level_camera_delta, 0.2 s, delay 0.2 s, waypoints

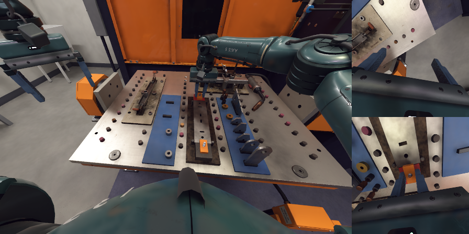R 115 321 476, 0 100 1, -100 0 9, 24. L -303 175 287, 0 100 -1, -78 0 -63, 110. Base. Head 5 45. Camera 381, 0 71 71, 100 0 0

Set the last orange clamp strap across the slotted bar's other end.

R500506500499500501477 L500500500501500499500 B500500500 E499500
